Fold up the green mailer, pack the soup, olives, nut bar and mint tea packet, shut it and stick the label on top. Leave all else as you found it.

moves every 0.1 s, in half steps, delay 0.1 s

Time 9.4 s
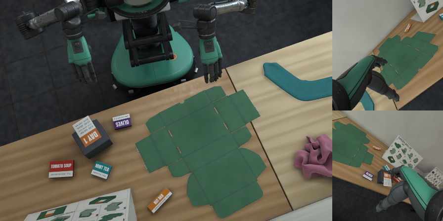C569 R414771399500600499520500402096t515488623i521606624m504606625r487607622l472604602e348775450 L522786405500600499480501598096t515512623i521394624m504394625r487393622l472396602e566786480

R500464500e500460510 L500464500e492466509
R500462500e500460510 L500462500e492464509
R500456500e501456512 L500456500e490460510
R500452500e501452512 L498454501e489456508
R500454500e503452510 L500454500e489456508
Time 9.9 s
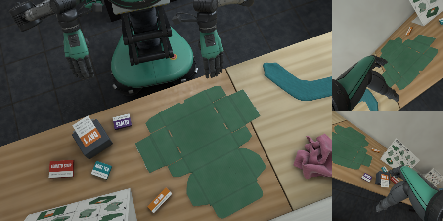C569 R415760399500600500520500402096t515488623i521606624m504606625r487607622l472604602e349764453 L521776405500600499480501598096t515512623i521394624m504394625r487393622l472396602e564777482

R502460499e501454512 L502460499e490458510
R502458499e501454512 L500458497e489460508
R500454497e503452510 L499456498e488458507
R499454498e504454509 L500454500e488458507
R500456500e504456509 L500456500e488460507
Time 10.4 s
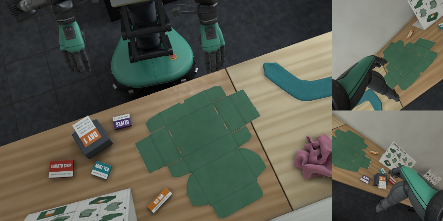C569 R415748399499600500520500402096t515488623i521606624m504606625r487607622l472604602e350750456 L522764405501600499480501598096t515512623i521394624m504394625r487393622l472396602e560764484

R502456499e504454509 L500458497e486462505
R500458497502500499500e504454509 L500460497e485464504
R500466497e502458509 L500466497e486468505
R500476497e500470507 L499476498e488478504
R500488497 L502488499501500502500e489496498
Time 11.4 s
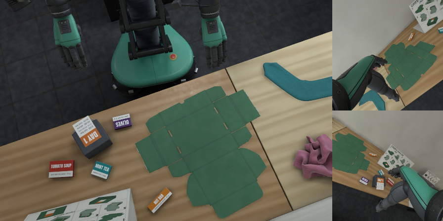C569 R415739398500600501520501402096t515488623i521606624m504606625r487607622l472604602e351739458 L522755404500600500480500598096t515512623i521394624m504394625r487393622l472396602e556756485

R500496503
B503503502
B509510505
B517518510
B523526514
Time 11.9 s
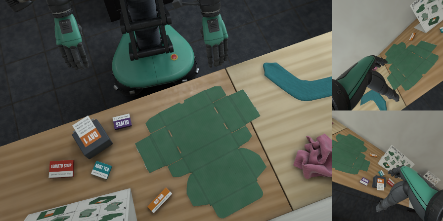C569 R417739397500600500520500402096t515488623i521606624m504606625r487607622l472604602e353739456 L524754404501600500479501598096t515512623i521394624m504394625r488393622l472396602e558756484

B529532518
B533537520
B536540522
B537542522
B537541522
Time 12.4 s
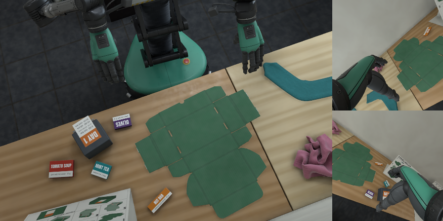C569 R452739381500600501528501404096t515488623i521606624m504606625r487607622l472604602e384739436 L558755396501600500472500596096t515512623i521394624m504394625r487393622l472396602e585756480

B535539521
B532535520
B527530517
B522523513
B515516508
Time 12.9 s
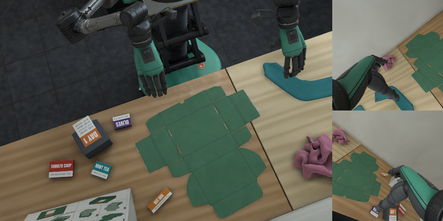C569 R480739371499600501533501406096t515488623i521606624m504606625r487607622l472604602e406739422 L585755392500600500466500594096t515512623i521394624m504394625r487393622l472396602e605756477

B507508504
hold
hold
hold
hold
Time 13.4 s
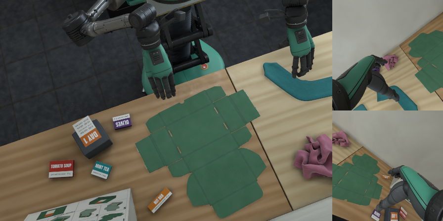C569 R484738370500600500534501406096t515488623i521606624m504606625r487607622l472604602e413739419 L589754392501600500465501594096t515512623i521394624m504394625r488393622l472396602e610756477

hold
hold
hold
hold
hold
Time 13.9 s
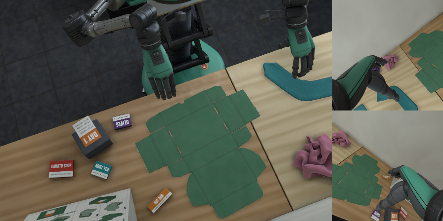C569 R485739370500600501534501406096t515488623i521606624m504606625r487607622l472604602e413739419 L589754392501600500465500594096t515512623i521394624m504394625r487393622l472396602e611756477

hold
hold
R506502501502500496500
R517506502504500489500
R529512506510500480500
R543518508516500471500
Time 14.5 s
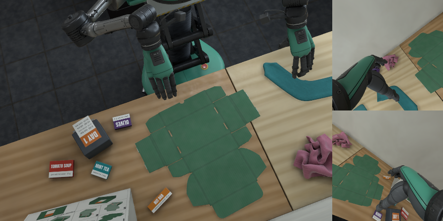C569 R487739370504600503535501406096t515488623i521606624m504606625r487607622l472604602e413740418 L589754392501600500465500594096t515512623i521394624m504394625r487393622l472396602e610756477

R557520510521502462500e498522497
R568518514530504453500e498524497
R576514518540506443500e498530497
R581506522548510434500e498536497
R582496523559514429500e494540499
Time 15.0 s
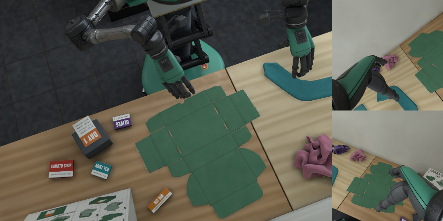C569 R502743374536590522534510406096t515488623i521606624m504606625r487607622l472604602e413745417 L589755392501600500465500594096t515512623i521394624m504394625r487393622l472396602e610756477

R578484521571518422500e499546498
R570468510585522417500e496550501
R555454494598528414500e495552504
R534450472613530414500e494558505
R509444446623532411500e492556509
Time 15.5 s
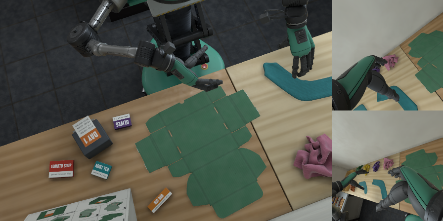C569 R523736378584523549536545418096t515488623i521606624m504606625r487607622l472604602e412756417 L589755392501600500465500594096t515512623i521394624m504394625r487393622l472396602e611756477

R482454416632532409500
R458466389639532409500
R434486372644530405500
R417512362643526401500
R404538362641524398500
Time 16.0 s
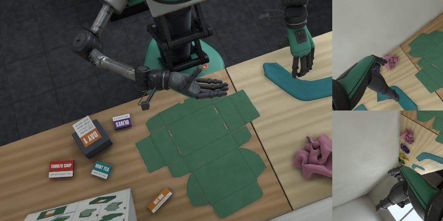C569 R515722350561424478575564484096t515488623i521606624m504606625r487607622l472604602e411773421 L589754392501600500465500594096t515512623i521394624m504394625r487393622l472396602e610756477

R400564373638522394500
R402584391634522392500
R413604413629520392500
R426620438621520395500
R444632462616522398500
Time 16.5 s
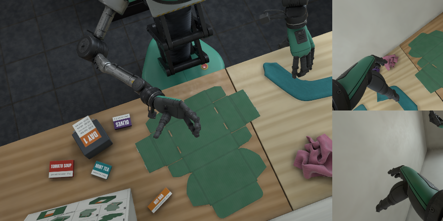C569 R489743319494478403598481498096t515488623i521606624m504606625r487607622l472604602e414785424 L589754392501600500465500594096t515512623i521394624m504394625r487393622l472396602e610756477

R459640485612522406500
R475644506608522417500
R484644522603522431500
R491640532598520447500e517514502
R490634537593518463500e510502497
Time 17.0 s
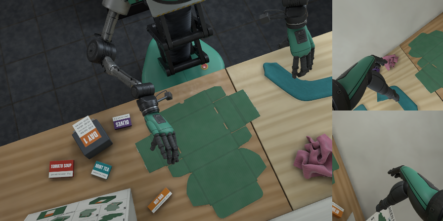C569 R481778319493565425565446447096t515488623i521606624m504606625r487607622l472604602e419793426 L589754392501600500465500594096t515512623i521394624m504394625r487393622l472396602e610756477

R483624540586516478500e505492494
R473612540577514493500e503486490
R462592533564510502500e498480487
R456570525550506507500e495476486
R459552518538504507500e494478489
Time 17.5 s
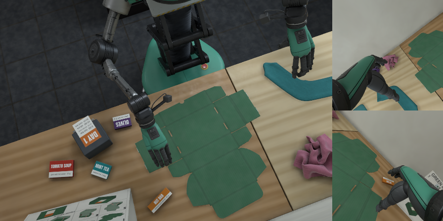C569 R475811331499599490547491412096t515488623i521606624m504606625r487607622l472604602e420790424 L589755392501600500465500594096t515512623i521394624m504394625r487393622l472396602e611756477

R465532513526504505500e497482492
R474522512519502506500e498488494
R483512508512500503500e499492496
hold
hold
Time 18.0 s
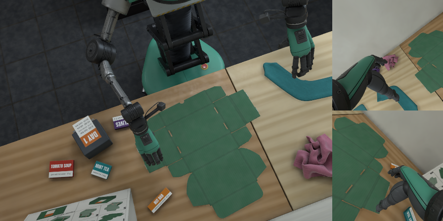C569 R468818335495599509546510412096t515488623i521606624m504606625r487607622l472604602e419787423 L589755392501600500465500594096t515512623i521394624m504394625r487393622l472396602e610756477

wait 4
R500498500
hold
hold
hold
L499502498
L494520492500498500500
L484554479503496500500e488530487
L469598466507494502500e478552477
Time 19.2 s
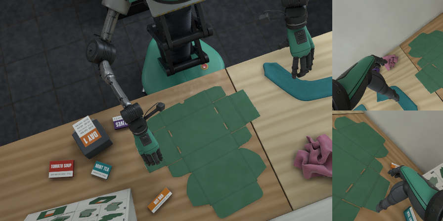C569 R468818335495599509546510412096t515488623i521606624m504606625r487607622l472604602e419787423 L589757391501600500464500593096t515512623i521394624m504394625r487393622l472396602e610758476

L451638457510492503500e464576472
L436668458508490501500e455594473
L423680467507490502500e447602482
L417678482507492502500e444604492
L418656497504492505500e446594501
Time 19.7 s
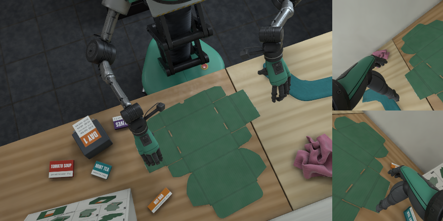C569 R468819335495599510546511412096t515488623i521606624m504606625r487607622l472604602e419787423 L574795382498600507458493590096t515512623i521394624m504394625r487393622l472396602e598781471

L426626505504494505500e452578506
L446586508e466552508
L471544504e481528504
L490516503
hold
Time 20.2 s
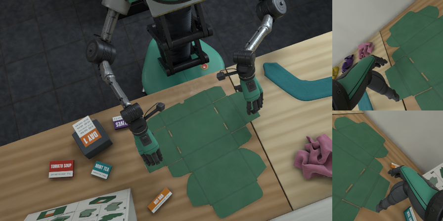C569 R468818335495599509546511412096t515488623i521606624m504606625r487607622l472604602e419787423 L561819382496599509455490589096t515512623i521394624m504394625r487393622l472396602e591793472

hold
hold
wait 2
R506518491 L507516492500498500500
R511538482498502501500 L511534482
R517558472 L514556472
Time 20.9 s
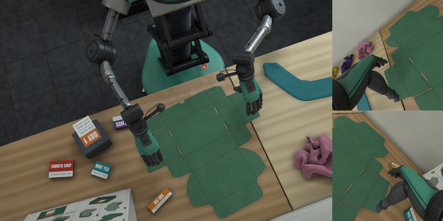C569 R468820334495599509545510412096t515488623i521606624m504606625r487607622l472604602e420787422 L561821381496599509454490588096t515512623i521394624m504394625r487393622l472396602e591793472

R518564467 L516564468
R516560471 L516560471
R512546479 L510544477
R506524488 L506524488498500501500
hold
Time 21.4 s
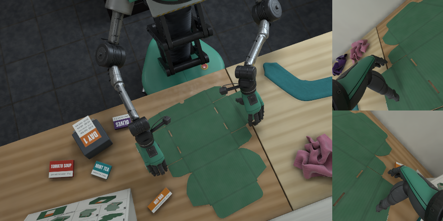C569 R472834327495599509545510411096t515488623i521606624m504606625r487607622l472604602e429789420 L565834374495599510455489588096t515512623i521394624m504394625r487393622l472396602e587795471

hold
hold
hold
R497514502 L501510502
R496528505502498499500 L505522504
R499532516502500499500 L508532507
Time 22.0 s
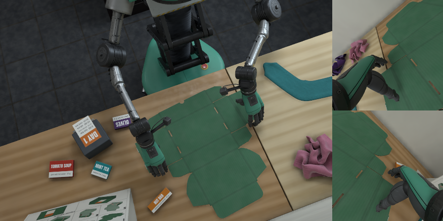C569 R472835327495600509545510411096t515488623i521606624m504606625r487607622l472604602e429790420 L565835374495599509455489588096t515512623i521394624m504394625r488393622l472396602e587795471

R505524526 L512530509499500498500
R509514546500504500500 L520518523499502498500
R515510561503506500500 L531514539502506499500
R520508570504508502500m501496501 L539512549504508502500
R521508572504508502500m501495501 L540510550504508502500m498503501e545500547
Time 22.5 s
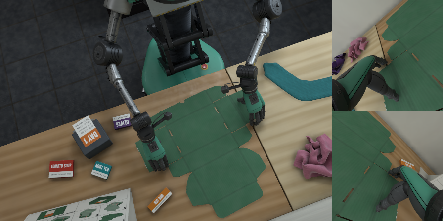C569 R474839336496600508542509410096t515488623i521607624m503610624r487607622l472604602e422796427 L569839379497600507457492590096t515512623i521394624m506390624r488393622l472396602e592798479

R521508572504508502500m501494502 L540510550506506501500m497505502
R521508572506508501500 L538510551506506501500m497506502
R521506572506506501500i501499501m501494502 L537510550506506501500m497507502
R521508572506506501500m502493502e475506524 L536510548505506504500m498508502
R518508561504506502500m502492502 L534510542507506502500m498508502
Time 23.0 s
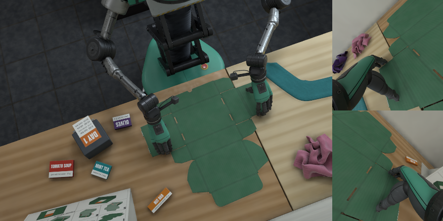C569 R479839353497600508536508407096t515488623i521605624m503609625r487607622l472604602e414799435 L578839391498600507464493593096t515512623i521394624m504390624r487393622l472396602e602798491

R515508551506506501500 L526510535507504502500m498508502
R508508531 L516510521506502501500m498508502
Rm501494501 Lm498508502
Ri500502499
Rm500493501 Lm499507502
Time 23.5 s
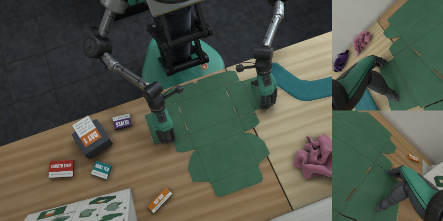C569 R481839362497600508533509406096t515488623i521604625m504607625r487607622l472604602e412800437 L582839396498600507467493594096t515512623i521394624m503393625r487393622l472396602e605797495

Ri500503499 Lm499507502
B496500500
Ri500504499 B484500500
Ri500503499 B467500500
Lm500510502 B453501500
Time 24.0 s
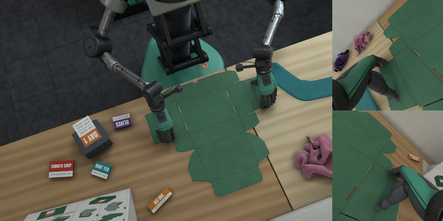C569 R480840365498600508533509406096t515488623i521607624m504609624r487607622l472604602e410799442 L581839400498600507467493594096t515512623i521393624m503389624r487393622l472396602e603797501

Ri499501500 Lm500513503 B445501500
Rm500490502 Lm501513502 B446501500
Ri500499500 Lm501511502 B454500501
B469500501
Ri500499501m500498500 L502512496m501506501
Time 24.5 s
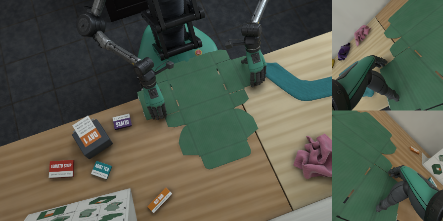C569 R472839389497600508534509406096t515488623i521607624m504602626r487607622l472604602e403800462 L573839424498600507466492594096t515512623i521394624m503397626r487393622l472396602e596797521

Lm500505501
Rm500499500 Lm500503500
Rm500503500 Lm500499500
Rm500509500 Lm501494500
Rm500511500 Lm501492500
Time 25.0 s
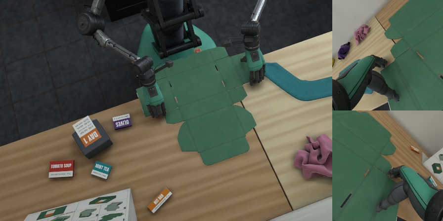C569 R472839390497600509533509406096t515488623i521606624m504598626r487607622l472604602e402800465 L573839425498600508466492594096t515512623i521394624m504402626r487393622l472396602e595797524

Rm500511500 Lm500492500
Ri501499500m500510499 Lm500491500
Rm500509499 Lm500490500
Rm500507499 Lm500488500
R500502497500500500500m500506500 L500502497500500500500m500488500
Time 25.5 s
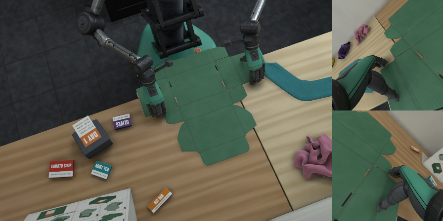C569 R472839390497600509533509406096t515488623i522606624m504607625r487607622l472604602e402800465 L572839425498600508466492594096t515512623i521394624m504398626r487393622l472396602e595797524

R502488496i499500500m500504500 L502490493m500489499
R502468493 L505472486501500502500m500493499
R516458511500492500500m500497500 L507454480501496512500m500501500
R533464540499478498500m500495500 L509454476500492523500m500505500
R550480567496468498500 L510462473498488531500m500506500
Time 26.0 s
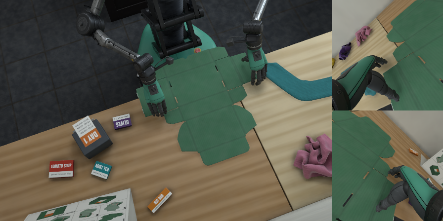C569 R474834391497600508537509407096t515488623i521606624m504610625r487607622l472604602e402799464 L573833422493599507465491593096t515512623i521394624m504389625r488393622l472396602e595796522

R557496580495464496500 L511474474499486536500
R558506584494462495500 L509482476500484537500
R558508584494460495500 L509484476499484536500
R557510583495462496500 L508484477499484536500
R553514578495466496500 L509486476497484537500
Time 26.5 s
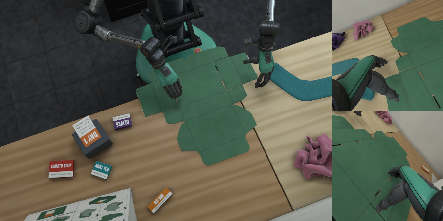C569 R489834413499600502567502426096t515488623i521606624m504607625r487607622l472604602e399801468 L575827415460592503457478588096t515512623i521394624m504393625r488393622l472396602e594795518

R540524557498474497500 L509486476497486537500
R523536530499486498500 L508488477497486537500
R508542511500494500500 L508486477499484536500
R501538502 L508488477499484536500
R498530501493500498500 L508486477499484536500
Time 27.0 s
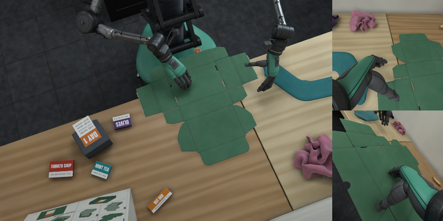C569 R495840421500600499576500435096t515488623i521606624m504606625r487607622l472604602e400803471 L576823410436576496455467583096t515512623i521394624m504393625r487393622l472396602e591796516

R495530504484502495500m500501501 L508488477499486536500
R495530504474502492500 L508490474499486536500
R495532504468500491500 L506490475497484537500
R494532502468500491500m500502502 L506492475497484537500
R496534501468502491500t501502501 L505496474499484536500
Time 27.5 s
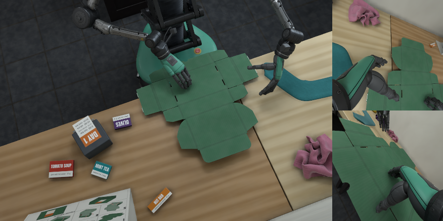C569 R495843421510596475575476438096t515487623i521606624m504605625r487607622l472604602e394805481 L576818403415550484458454578096t515512623i521394624m504393625r488393622l472396602e587798512

R496532498470502493500 L504498472499484536500
R498532497472502493500m499503501 L501504472500484537500
R498530494483502498500 L500510473500486537500
Rt501502501 L498514471499486536500
R497522490502500503500m500503501 L496518471499484536500
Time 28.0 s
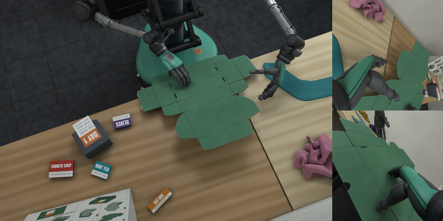C569 R495845422517587455572457445096t514488623i521606624m504606625r487607622l472604602e392809491 L576818398407524473464443574096t515512623i521394624m504393625r488393622l472396602e583799509

L496522471499484536500
Rt502501501 L495524474501486534500
L494520475500488530500
L486516478500490520500
L474510479500494510500
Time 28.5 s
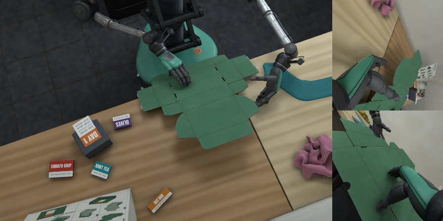C569 R495845422518587454572457446096t515488623i521606624m504606626r487607622l472604602e392809492 L575821391408496462473435571096t515512623i521394624m504393625r488393622l472396602e577800505

L456506478
L441504474501500502500
Rt502500500m501503500 L431506471
L431506471501500502500e477504490
R502518489512502506500 L440506473e481502492
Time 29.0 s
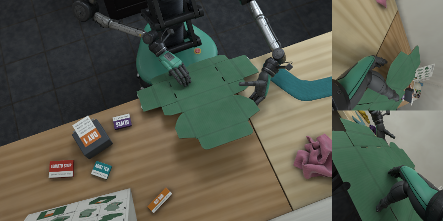C569 R495845422518587454572457446096t515488623i521606624m504606625r487607622l472604602e392809492 L561821386408494461474434571096t515512623i521394624m504393625r487393622l472396602e571803503

R502514489523502510500m500503500 L454504479501500502500
R502514489526502511500 L475506486
R500516490 L490504490
Rt502500500m500504501 L495504494
Rt502499499
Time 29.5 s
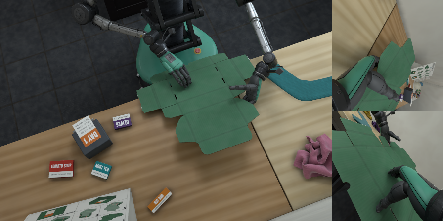C569 R495844421514592463573465441096t515488623i521606624m504606625r487607622l472604602e392807486 L554822383408493461475434570096t515512623i521394624m504393625r487393622l472396602e568803501

Rt502497498m501504501
R500520493506500505500t501496498
R498516491516500508500m501504501e506490471
R500512490530500513500e510484450
R500510490539502516500 L496490505497500492500
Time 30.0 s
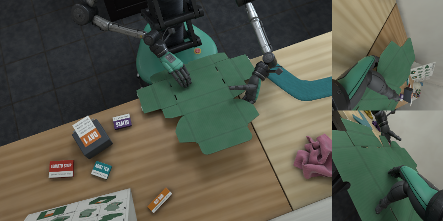C569 R495844421513594467574469440096t516484621i521606624m504606625r487607622l472604602e392806485 L553822383408493461475434570096t515512623i521394624m504393625r487393622l472396602e568803501

R500508490545500517500t499500500m501504501 L492474519491502484500
R501510492543500518500 L487460532485502474500
R501512494540500517500 L482456543482504469500
R500514497530500513500t499503502 L480456550479504466500
L478460554478506467500i500502501
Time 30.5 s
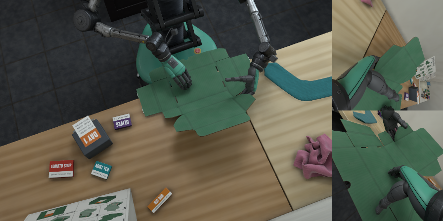C569 R495841421504600494575494435096t515484621i521606624m504608625r487607622l472604602e397803473 L550815390407507463465447577096t515512623i521393624m504393625r487393622l472396602e572808510

Rt500504502m501502501 L476466558476508468500
L477472560476510468500
Rt500504501m501501501 L478482561476510468500
Rm502501501 L479490563476510471500i501501500
Rt500504501m502500501 L481500564476510471500
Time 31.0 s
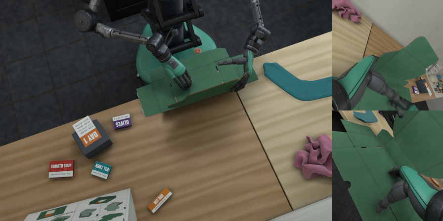C569 R495841421503600497575496435096t515486622i521606624m504608625r487607622l472604602e398803472 L544809407410527465459477588096t515512623i521395624m504393625r488393622l472396602e578814528

Rt500504501 L482508566476510471500
Rt500502500 L483516565476510471500
Rt499500500m502499501 L483524565476512471500i500501501
Rt499498499 L485530564476514471500i500500501
Rt499497499m502499501 L484534562477514472500i500499500
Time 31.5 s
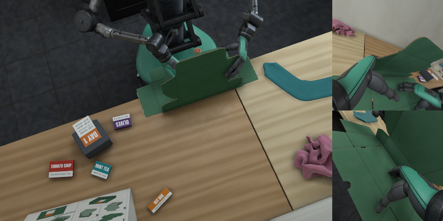C569 R495841421503600497575496434096t515486621i521606624m504608625r487607622l472604602e398803472 L540813424416543466466507594096t515512623i522395624m504393625r488392621l472395602e581815545

Rt500498499 L486534555481512474500r500502501
Rm501499502 L489530546484510479500m500502501
Rm501498502 L494520529490506487500r500503501
Rt500499500 Lm500501500r500504501
L503496488504498505500
